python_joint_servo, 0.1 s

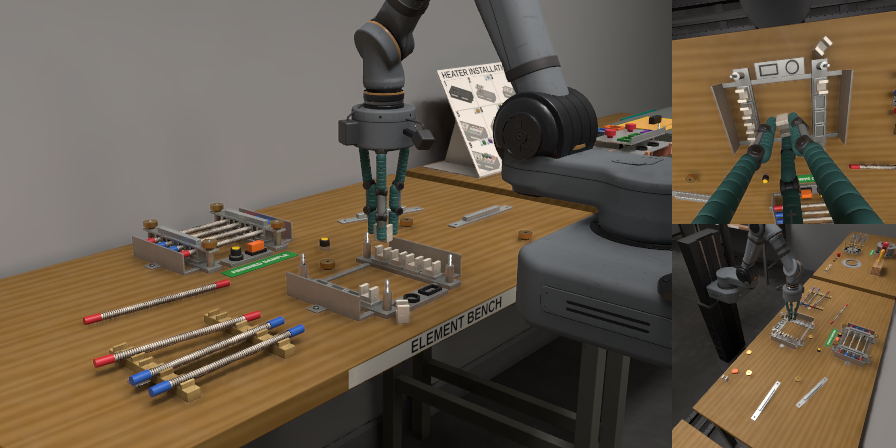R joints 0 3 17 126 -11 43 -50, 506 -14 104, 1 0 -100, -59 81 -1, 22. Torso joints 741. Base. Camera -299 936 487, 66 -69 -29, -72 -69 -1
arm.servo_j([-0.005, 0.055, 0.297, 2.191, -0.198, 0.750, -0.868])
arm.gripper.move(0.022)
torso.move(0.741)
base.move(0.000, 0.000, 0.000)

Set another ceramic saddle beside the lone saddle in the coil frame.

arm.servo_j([-0.115, 0.047, 0.310, 2.195, -0.181, 0.734, -0.685])
arm.gripper.move(0.013)
